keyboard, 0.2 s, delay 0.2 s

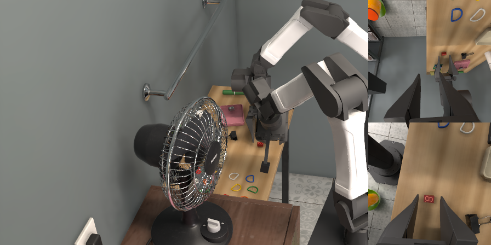R 122 1138 1490, -7 93 -37, -98 0 20, 39. L 146 1031 1332, 14 72 68, -98 0 20, 34. Camera 1906, -6 57 82, 99 10 0

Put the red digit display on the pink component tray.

R> f1
